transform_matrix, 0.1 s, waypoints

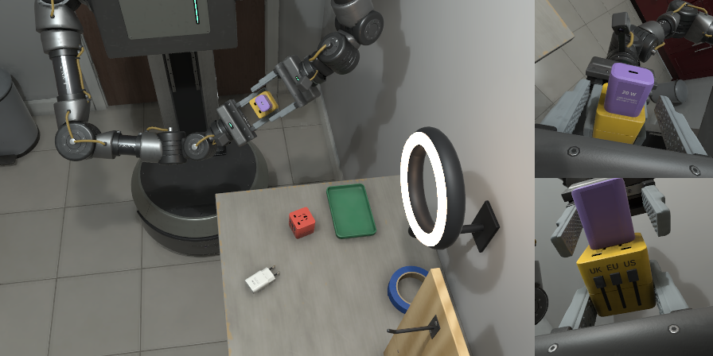R 373 233 987, -19 86 47, 72 44 -53, 49. L 406 222 1022, 1 -78 -63, -72 -44 53, 72. Camera 1277 119 1948, -58 7 -82, 12 99 0
right matrix: 0.665 0.723 -0.185 0.373 -0.242 0.443 0.863 0.233 0.706 -0.529 0.470 0.987; gripper: 0.049
left matrix: 0.692 -0.722 0.007 0.406 -0.452 -0.441 -0.776 0.222 0.563 0.534 -0.631 1.022; gripper: 0.072

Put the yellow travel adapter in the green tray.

right matrix: 0.665 0.724 -0.185 0.373 -0.242 0.443 0.863 0.233 0.707 -0.529 0.470 0.987; gripper: 0.039
left matrix: 0.638 -0.722 -0.266 0.401 -0.722 -0.442 -0.532 0.219 0.266 0.532 -0.804 1.012
